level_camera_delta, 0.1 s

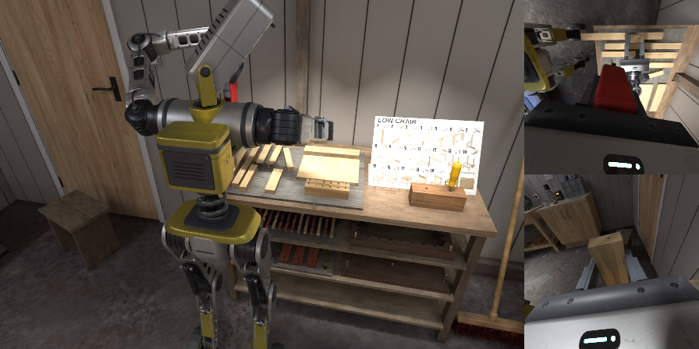R -167 676 1372, -95 23 21, 22 -1 98, 44. L -138 423 1275, 1 100 -1, 48 0 88, 42. Base. Camera 1620, -2 53 85, 100 4 0

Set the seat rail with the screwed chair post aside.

R499508499500500501490 L500499500500500500490 B500500500
